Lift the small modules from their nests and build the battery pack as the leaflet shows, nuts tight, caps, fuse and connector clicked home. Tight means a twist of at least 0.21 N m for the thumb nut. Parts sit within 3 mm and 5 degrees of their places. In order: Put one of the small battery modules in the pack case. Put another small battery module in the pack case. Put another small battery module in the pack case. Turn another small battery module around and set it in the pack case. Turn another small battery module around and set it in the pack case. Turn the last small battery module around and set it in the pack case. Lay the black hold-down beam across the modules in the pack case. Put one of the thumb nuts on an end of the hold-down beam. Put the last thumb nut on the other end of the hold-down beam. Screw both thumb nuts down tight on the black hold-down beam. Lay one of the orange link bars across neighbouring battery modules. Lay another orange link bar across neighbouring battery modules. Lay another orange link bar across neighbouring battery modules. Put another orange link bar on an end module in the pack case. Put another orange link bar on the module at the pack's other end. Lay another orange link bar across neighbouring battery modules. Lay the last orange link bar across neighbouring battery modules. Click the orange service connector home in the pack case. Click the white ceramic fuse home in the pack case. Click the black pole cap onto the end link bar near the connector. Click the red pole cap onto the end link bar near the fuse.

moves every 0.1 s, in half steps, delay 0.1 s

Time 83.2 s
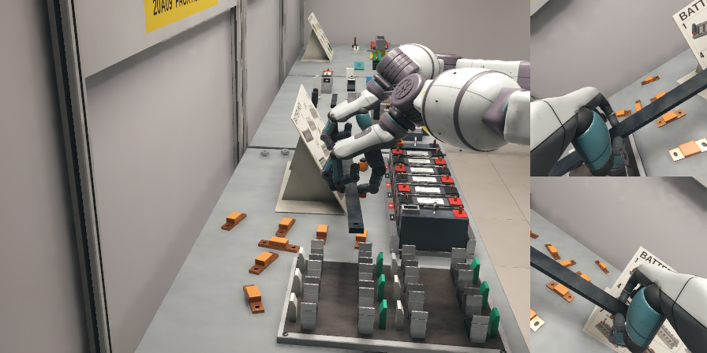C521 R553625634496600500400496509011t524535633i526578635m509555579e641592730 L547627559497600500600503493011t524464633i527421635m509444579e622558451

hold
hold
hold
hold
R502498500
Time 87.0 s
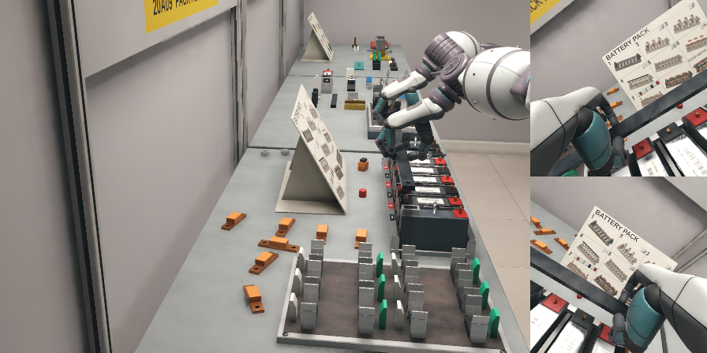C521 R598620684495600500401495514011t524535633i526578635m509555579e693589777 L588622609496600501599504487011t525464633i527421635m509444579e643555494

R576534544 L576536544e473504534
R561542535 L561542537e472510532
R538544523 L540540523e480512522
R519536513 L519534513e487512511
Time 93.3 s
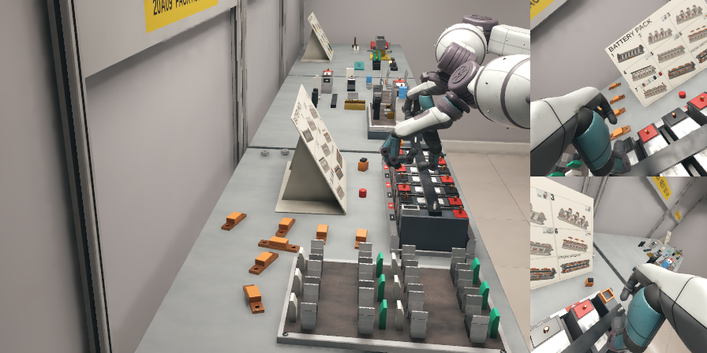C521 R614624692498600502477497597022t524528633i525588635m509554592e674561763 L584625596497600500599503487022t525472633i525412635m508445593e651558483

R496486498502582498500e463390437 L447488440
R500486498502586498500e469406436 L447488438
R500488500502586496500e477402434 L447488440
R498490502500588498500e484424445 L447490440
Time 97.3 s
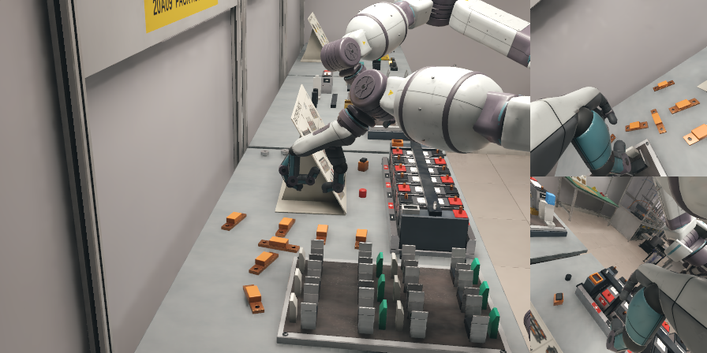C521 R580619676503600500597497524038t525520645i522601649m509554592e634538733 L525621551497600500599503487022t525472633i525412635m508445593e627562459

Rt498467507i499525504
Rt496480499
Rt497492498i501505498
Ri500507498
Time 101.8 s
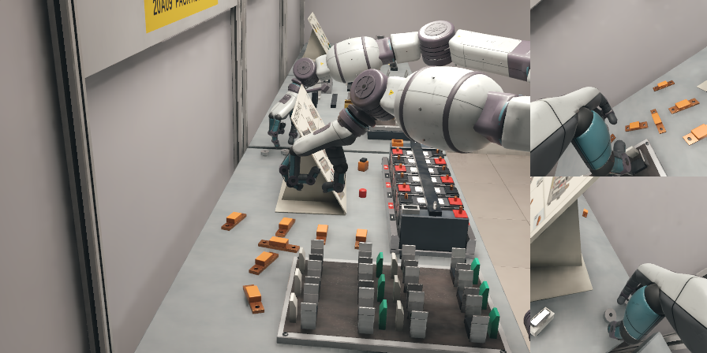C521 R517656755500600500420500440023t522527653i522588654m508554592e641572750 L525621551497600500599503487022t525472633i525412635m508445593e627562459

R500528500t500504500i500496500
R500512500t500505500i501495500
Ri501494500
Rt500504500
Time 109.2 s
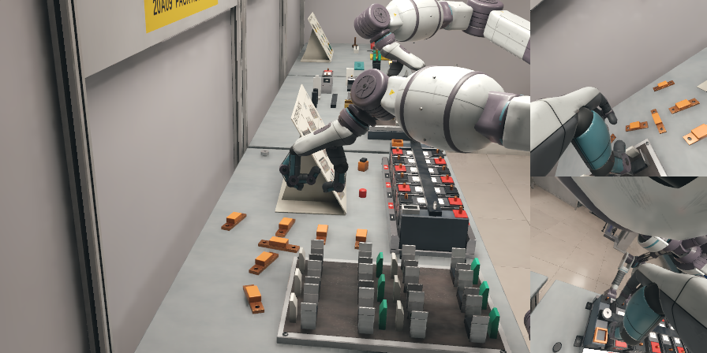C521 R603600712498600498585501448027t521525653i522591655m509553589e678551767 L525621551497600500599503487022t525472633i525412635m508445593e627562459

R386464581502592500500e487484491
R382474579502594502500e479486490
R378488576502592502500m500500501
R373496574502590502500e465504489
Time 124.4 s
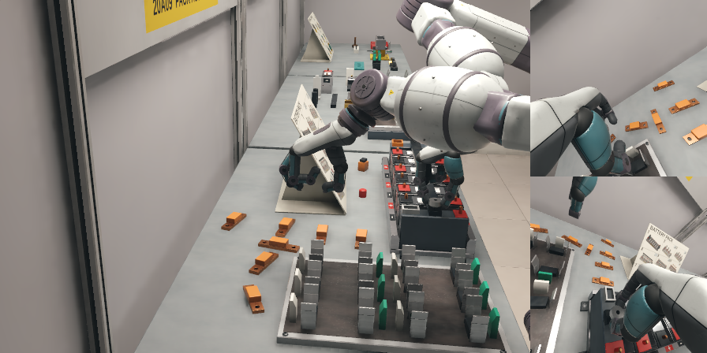C521 R597632574499600501421499562013t521533653i523578655m509556578e604535660 L525621551497600500599503487022t525472633i525412635m508445593e627562459

R500474500t500499500
R498454504t500499500i500500499
R497446516500494500500t500497500i499503500m500500501
R497452538500484500500t500494500i499509500m500500502
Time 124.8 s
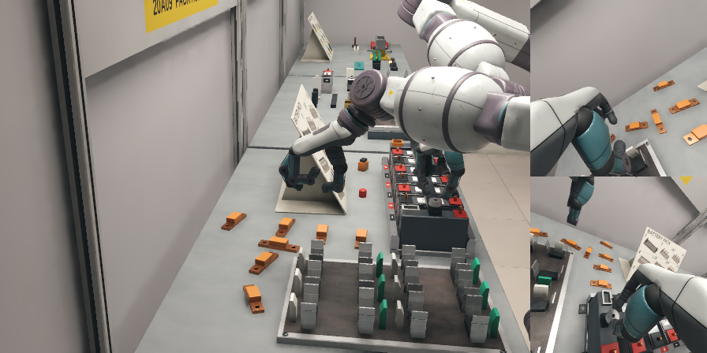C521 R597624575499600501420499561016t521532653i523579654m509556579e606531664 L525621551497600500599503487022t525472633i525412635m508445593e627562459

R492456573500470500500t500496500m500498509
R486460603500458498500m500501508e544472651
R485466618500454498500m500500508e563466670
R487470617500454500500m500499506e575476669
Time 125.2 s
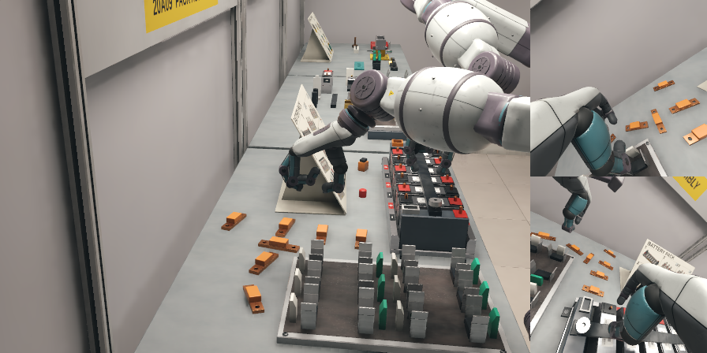C521 R594615594500600501407499537023t521528653i523587654m509556588e615525692 L525621551497600500599503487022t525472633i525412635m508445593e627562459

R492476599500460500500m500499505
R492484575498470500500
R493492545500482500500
R495498518500492500500
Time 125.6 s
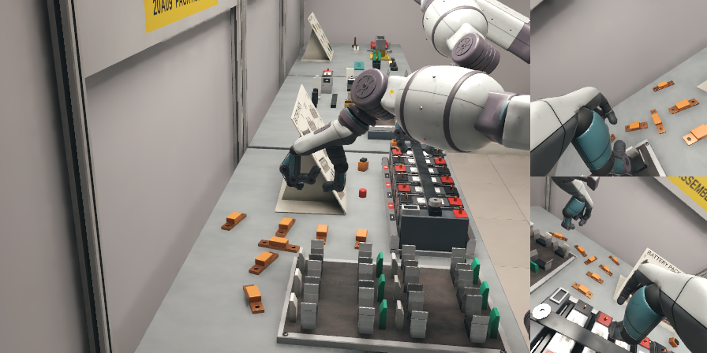C521 R593612611499600501401499515023t521527653i523587654m509555593e627527717 L525620551497600500599503487022t525472633i525412635m508445593e627562459

hold
hold
hold
B496497500
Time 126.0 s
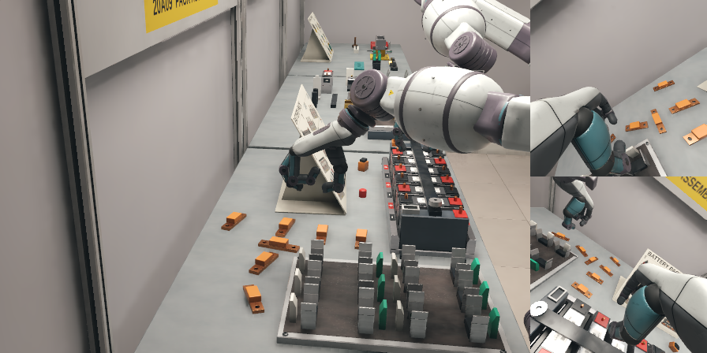C521 R592612611499600501401499514023t521527653i523587654m509555593e627527718 L525621551497600500599503487022t525472633i525412635m508445593e627562459

B486491500
B472483500
B460476500
B453471500
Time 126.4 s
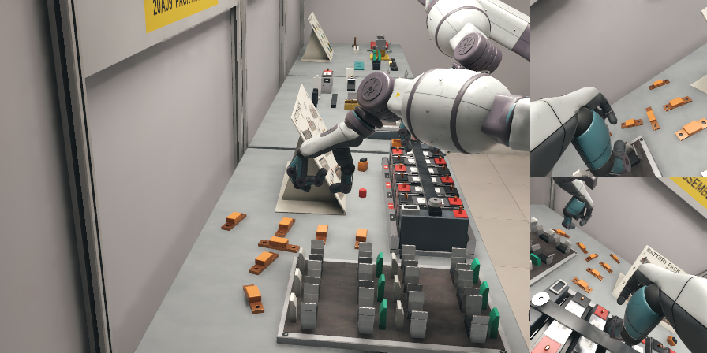C521 R602612615499600501401499514023t521527653i523587654m509555593e638527723 L534622555498600500599502487022t525472633i525412635m508445593e638562463

B452470500
R502500502500500500500 B457473500
B466479500
B479487500
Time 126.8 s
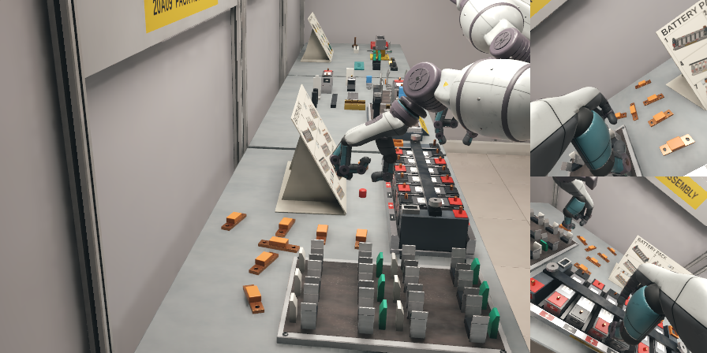C521 R624611625498600501401498514023t521527653i523587654m509555593e658527732 L556620565497600500599503487022t525472633i525412635m508445593e658562472

hold
hold
hold
hold
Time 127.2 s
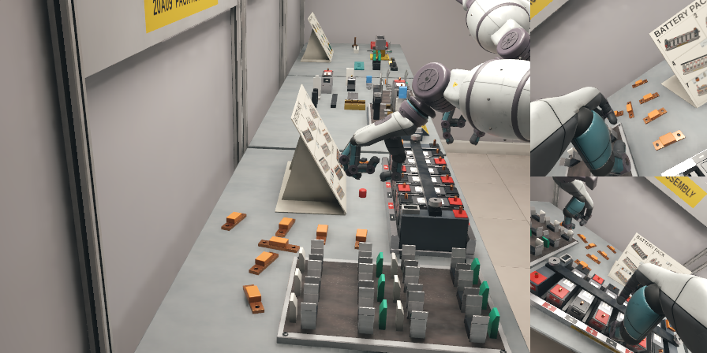C521 R625612625499600501401499514023t521527653i523587654m509555593e660527732 L557621565497600500599503487022t525472633i525412635m508445593e660562473

hold
hold
hold
hold
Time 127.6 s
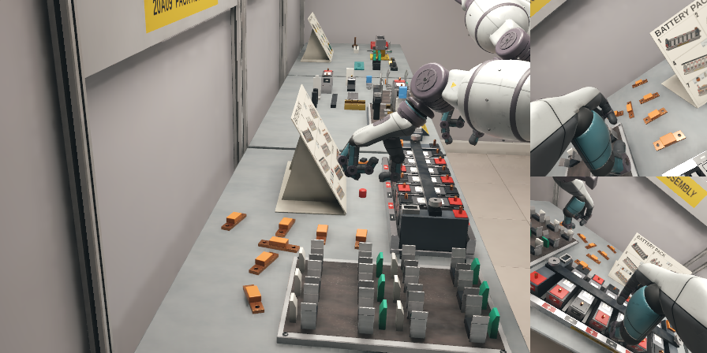C521 R625611625499600501401499514023t521527653i523587654m509555593e660527732 L558620566497600500599503487022t525472633i525412635m508445593e660562473

R496502498
hold
hold
Lt500501503i499498504
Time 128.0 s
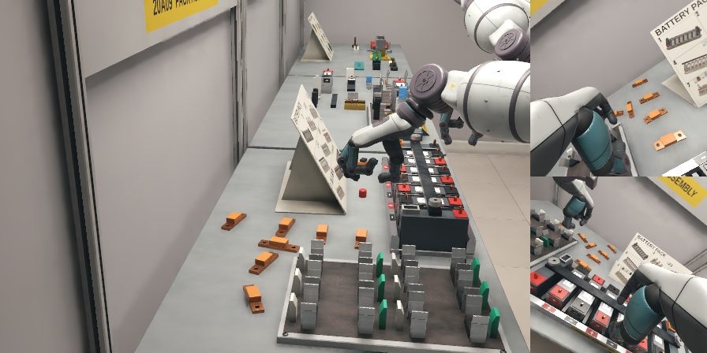C521 R625612625499600501401499514023t521527653i523587654m509555593e659527732 L557621565497600500599503487022t525472633i525412635m508445593e660562473

Lt500509512i497487514
Lt500522519i497472518
Lt501532516i498469512
Lt498531506i500478503
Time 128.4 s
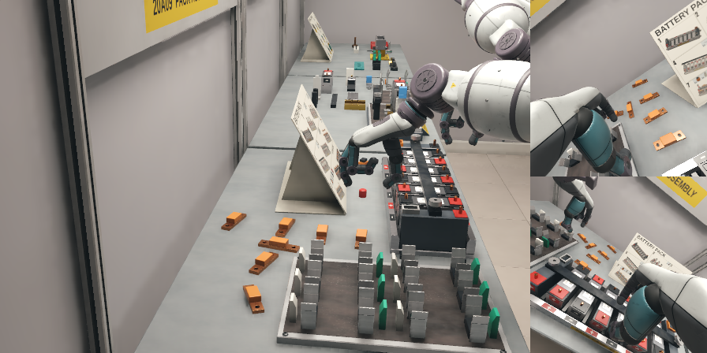C521 R625612625499600501401499514023t521527653i523587654m509555593e660527732 L557621565497600500599503487060t525494653i521383654m508445593e660562473

Lt497519499
Li500494499
hold
hold
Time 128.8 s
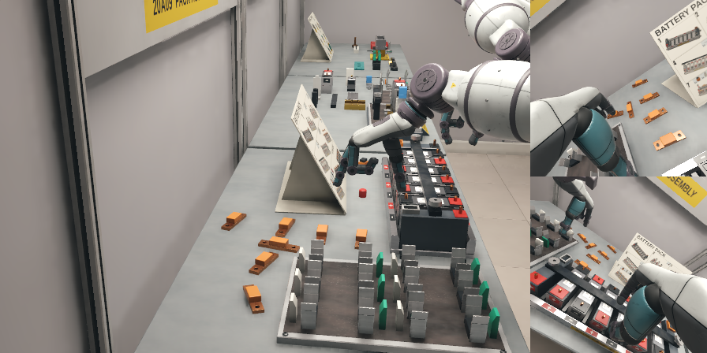C521 R625612625499600501401499514023t521527653i523587654m509555593e660527732 L557621565497600500599503487085t522513652i521370653m508445593e660562473

Lt499501500
hold
Lt499495501i500501500
R497498518 L506496502t500490501i500504501
R495494544t500499500i499502500 L516490503t500488501i500506501
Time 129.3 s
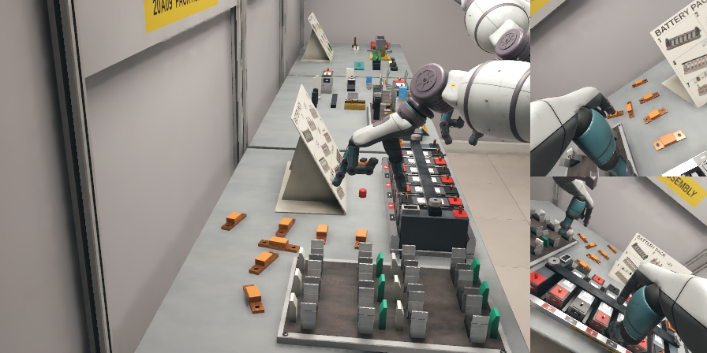C521 R625612625499600501401499514023t521527653i523587654m509555593e660527734 L557621565497600500599503487081t521511653i522373654m508445593e660562473

R490498583t500496500i499505500 L539490507t500489500i500506500
R487510617e577536610 L559498513500500498500t500490500i500505499
R487524637498500500500e596550623 L578508518t500490500i500508499
R485528644e608560622 L588516517500500496500t500489500i500508499
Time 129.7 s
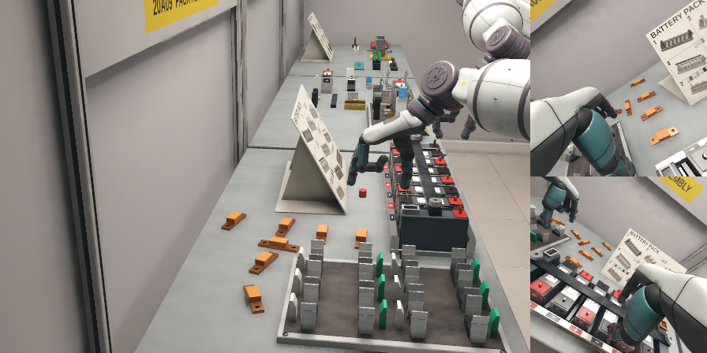C521 R622612645499600501401499514029t521524653i522592655m509555593e675534755 L567620567498600500599502487061t521496653i522384655m508445593e664563469

R483532642e611570612 L591524515t500489500i500510500
R481534640e614570597 L591528515500500496500t500489500i500510500
R483538638e617570587 L585530515t500490500i500510500
R483540640500500500500e616568571 L577530514500500496500t500492500i500510500
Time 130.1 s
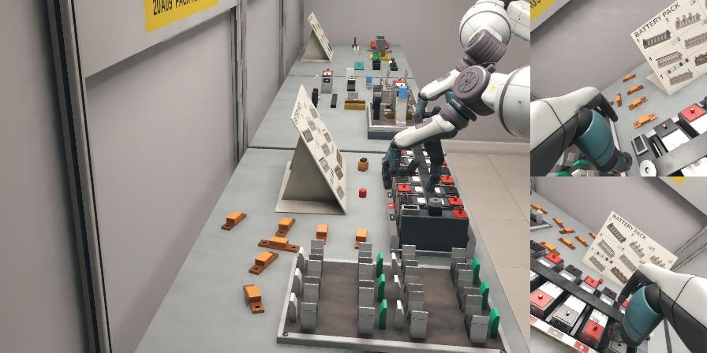C521 R619619675499600500401499514029t521524653i522592655m509555593e699549776 L586625571499600500599501487041t521482653i522397655m508445593e670565465

R484540626e603562556 L559530509t500499500i500505500
R486536605e581552538 L539526507t500499500i500505500
R491536569500502500500e552534522 L518526503500500496500t500501500i500501500
R495536533 L504528500t500495499i500506499m500500499
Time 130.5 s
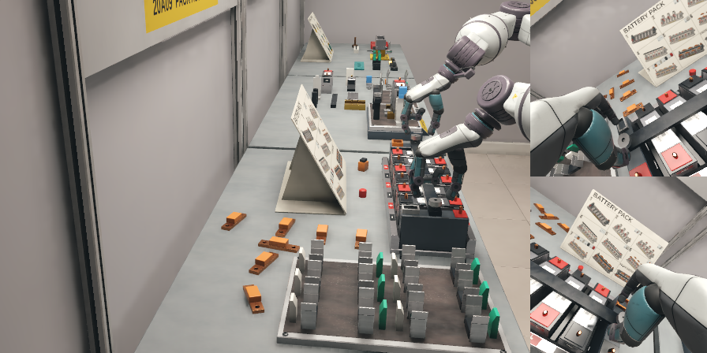C521 R616627700499600500401499514029t521524653i522592655m509555593e717560785 L597630573500600500599500487033t521478653i522405655m508445593e672567464

R498528506 L500522498t500499500i500502500m500500501
Lt500498500i500502500m500500501
Lt501492499i501508499m500500498
Lt500500501i500501500m501500500
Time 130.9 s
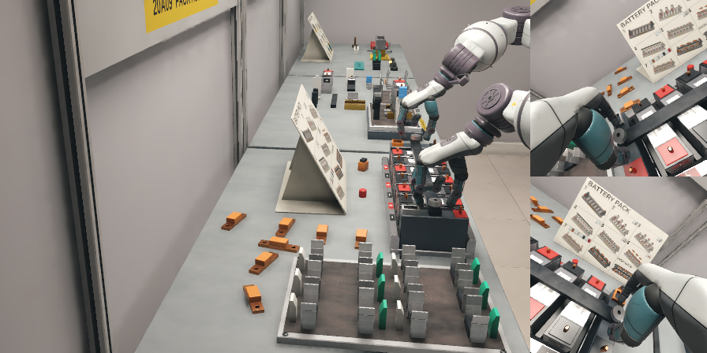C521 R615632702499600500401499514029t521524653i522592655m509555593e717561785 L597634572501600500599499487029t521476653i522408654m508446593e672568464

R500500500 L500500502t500502501m500500501
R490500501500500506500 L488500503498502504500
R476500504501500510500 L474500504499502510500t500502500
R474502496501500510500 L474498496e498494502
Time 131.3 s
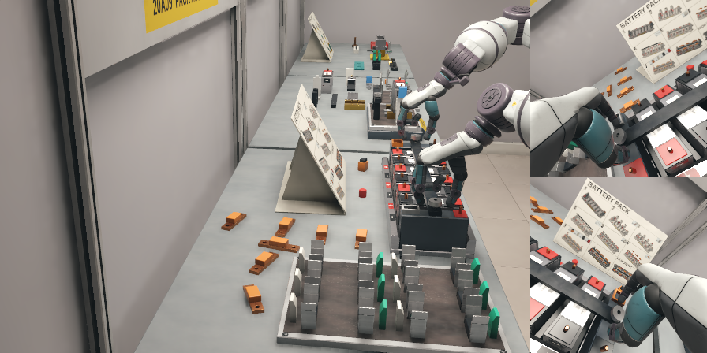C521 R614632702497600500401497514029t521524653i522592655m509555593e717562785 L596634573499600499599501486028t522475654i522408654m508446593e671569464

R479502484 L477498484500500504500
R476500480t502505500 L474500480t499497499
R469502484t502507500 L469502482t499494499
R464502497t502508500 L466502497t499492499
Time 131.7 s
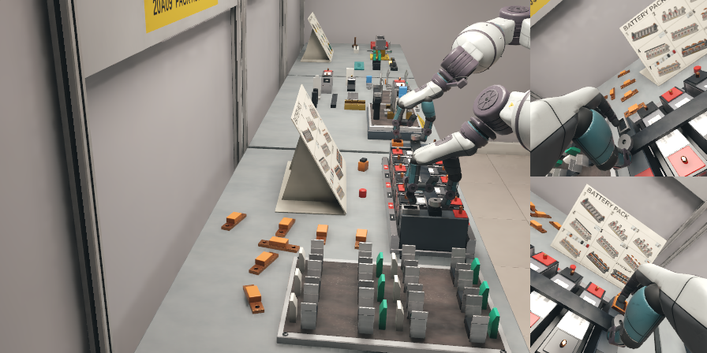C521 R610632699494600500401494514035t521518653i522592655m509555593e711560783 L591633570496600499599504486036t521483654i522408654m508446593e672568464

R465502511t500510500 L465502511t500490499
R472502524t498509500 L474500524t503490499
R483502533t496507499 L485498533t506490500
R499502538t494504499 L501498538t508494500
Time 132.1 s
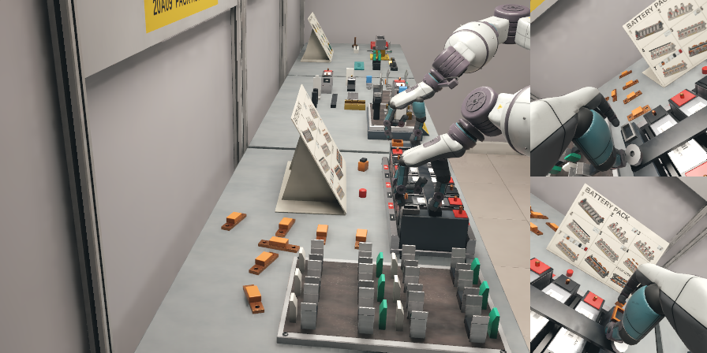C521 R603632700494600501401494515026t527527654i522592655m509555593e710560783 L585634571496600500599504486027t515474652i522408654m508446593e667567467

R513502537t493500500e535504511 L513500537t509499501
R524502528t493495500e539504513 L524502528t509505501
R531502516t494491501e535512511 L533502515t506508502e500498498
R536504499t496489501e529514510 L534502499t503509501e509498491
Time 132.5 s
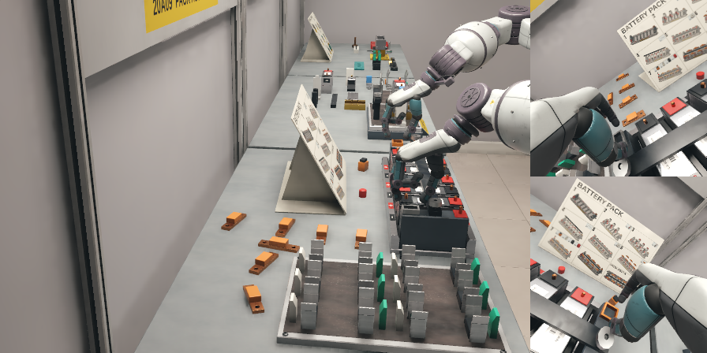C521 R605632707493600500401493515019t520534652i522592655m509555593e717562785 L587634579496600499599504486021t525468652i522408654m508446593e664567469

R533502487t499488501 L531498488t500507501e523500482
R526502478t502490501 L524500478t497507501e528508478
R516500469t505493501 L514500471t496505500e530506480
R503500466t506496501 L499502468t495503500
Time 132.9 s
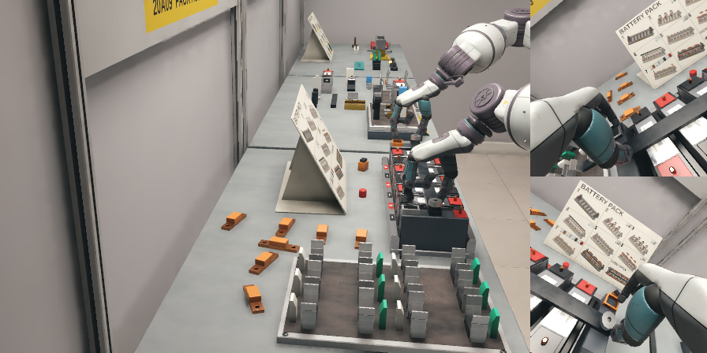C521 R611632705493600500401493514032t515521653i522592655m509555593e718562786 L593633576496600500599504486031t527478654i522408654m508446593e669568465

R490502469t506500500 L488502469t495500500
R478500476t505503500 L476500478t496498500
R471500484t503505500 L471500486t497495499
R468500500t501506500 L468500500t498494499
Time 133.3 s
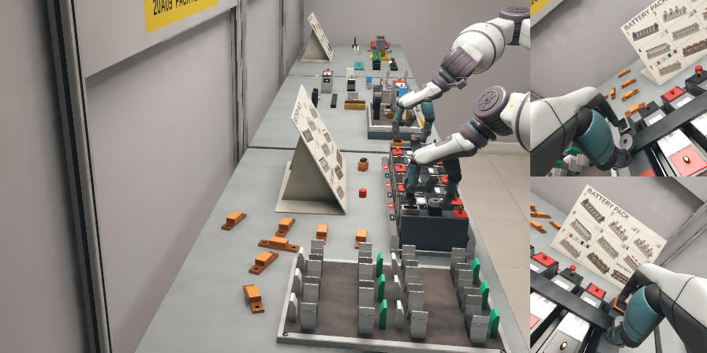C521 R609632698493600500401493514036t523517654i522592655m509555593e711561783 L591634570496600500599504486036t521483654i522408654m508446593e672569464

R469502512t499506499 L467500513t500492499
R476502524t498506499e500494498 L476502524t503492500
R484502531t496507499 L484500531t506492500
R497502536t492505499 L499500538t508493500e470488522
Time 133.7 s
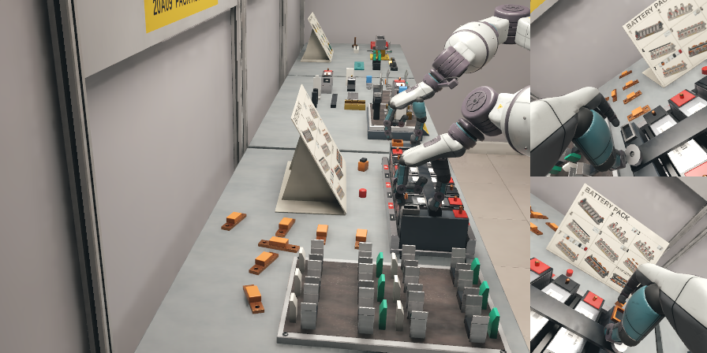C521 R603632700494600500401494515030t529523653i522592655m509555593e709559783 L585634571496600500599504486030t514477652i522408654m508446593e667568467

R511504539t490502500 L511500539t510497501e475488518
R525504532t489497500 L525500532t511503501
R536504519t491493501 L536502521t509508502
R538502501t495490501 L536502503t505510501
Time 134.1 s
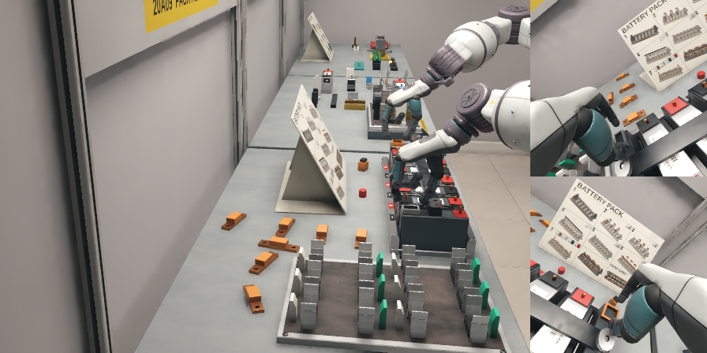C521 R605632707494600500401494515020t519533652i522592655m509555593e717562785 L587633578496600499599504485020t524467652i522408654m508446593e664566469

R535502487t499489501 L533502487t501509501
R524502476t502492501 L522500476t497503500
R514502471t504495501 L512500473t494502500
R502500470t505499501 L500500470t494500500
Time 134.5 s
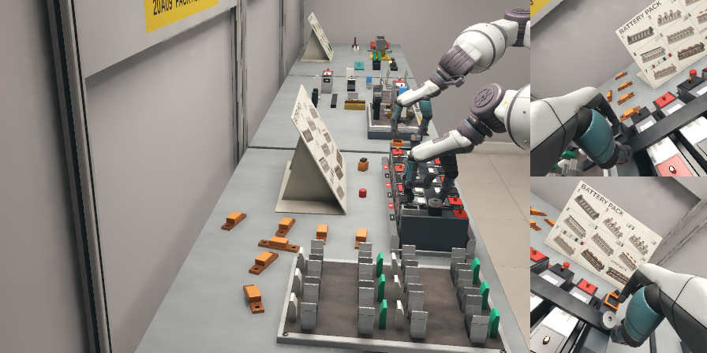C521 R611632704493600500401493514033t516520653i522592655m509555593e718563786 L593633576496600500599504486030t527477653i522408654m508446593e669568465

R490500471t505501500 L488502469t493499500
R478500476t505504500 L476502474t493497499
R469500484t504505500 L469500484t495494499e502496498
R466500499t503507500 L466500499e489492507
